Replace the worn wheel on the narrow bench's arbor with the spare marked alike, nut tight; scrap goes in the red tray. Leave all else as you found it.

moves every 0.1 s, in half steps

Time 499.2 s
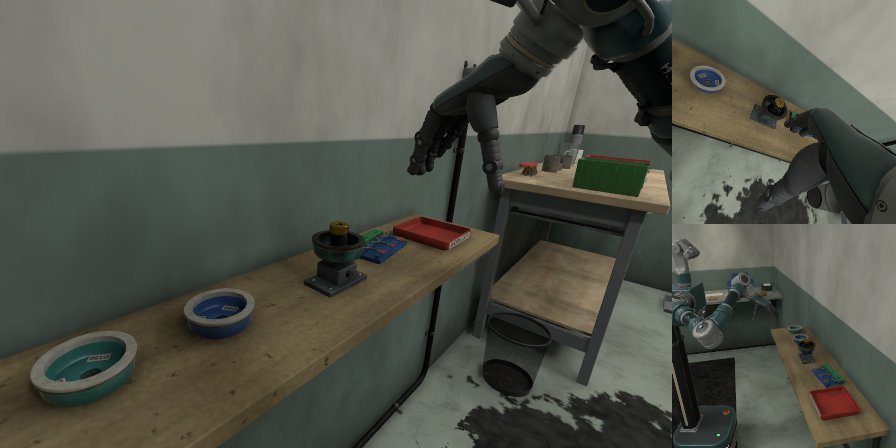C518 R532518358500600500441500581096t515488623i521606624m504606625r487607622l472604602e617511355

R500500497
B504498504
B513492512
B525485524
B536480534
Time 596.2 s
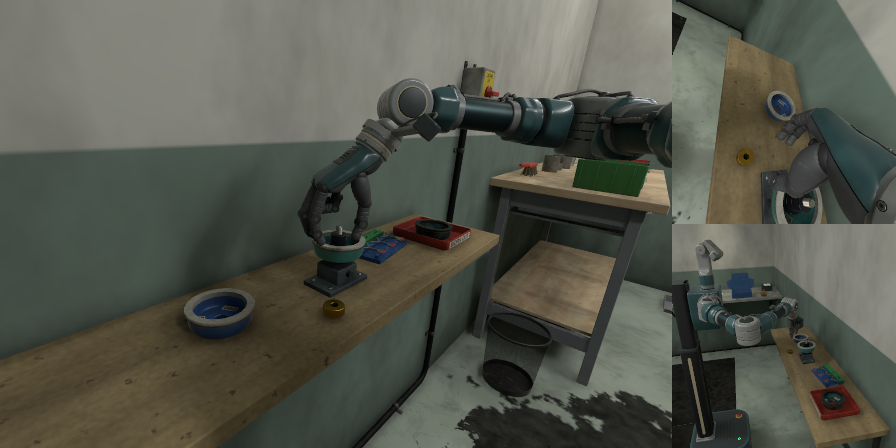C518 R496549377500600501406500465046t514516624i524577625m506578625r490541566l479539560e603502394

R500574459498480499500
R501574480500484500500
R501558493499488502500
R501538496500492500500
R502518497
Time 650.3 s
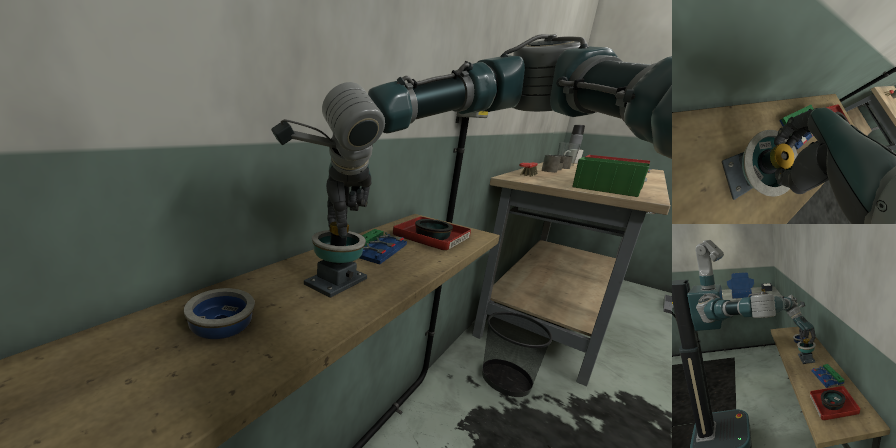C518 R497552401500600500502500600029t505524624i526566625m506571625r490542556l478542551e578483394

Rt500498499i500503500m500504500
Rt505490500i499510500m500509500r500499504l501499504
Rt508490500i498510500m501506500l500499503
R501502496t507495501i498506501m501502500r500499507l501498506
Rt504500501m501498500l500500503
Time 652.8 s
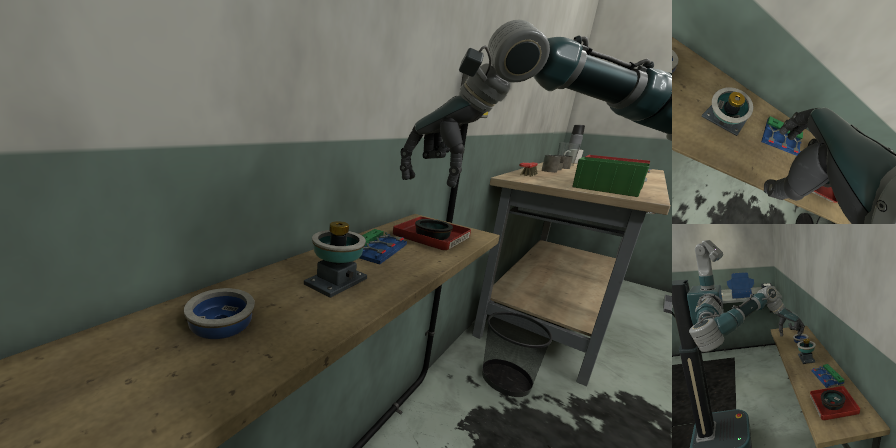C518 R536526403500600500427500568069t515505624i524589626m506589625r490540566l479539559e638498378

hold
hold
hold
hold
hold
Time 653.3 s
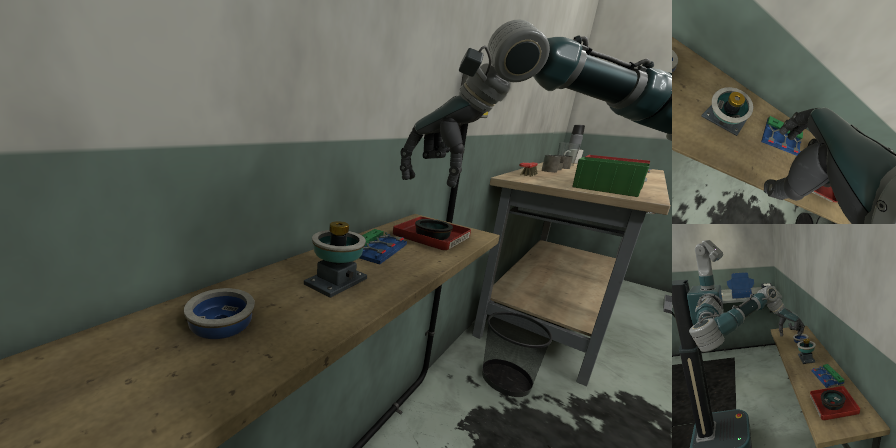C518 R536526403500600500427500568069t515505624i524589626m506589625r490540566l479539559e638498378

hold
hold
hold
hold
hold
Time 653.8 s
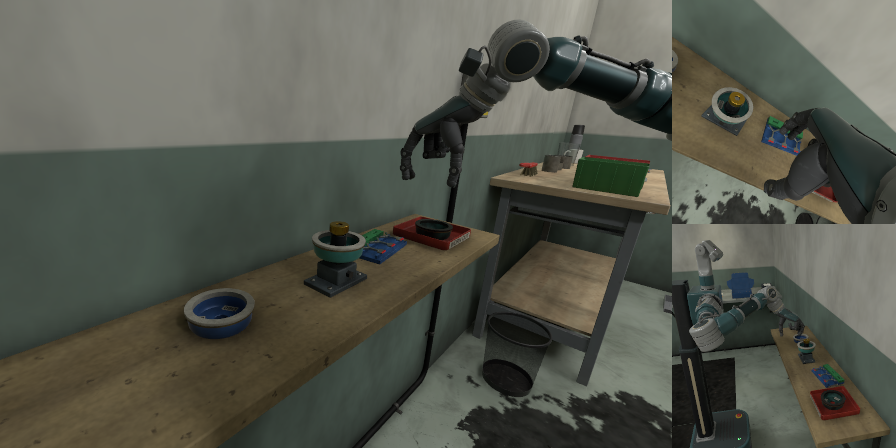C518 R536526403500600500427500568069t515505624i524589626m506589625r490540566l479539559e638498378

done
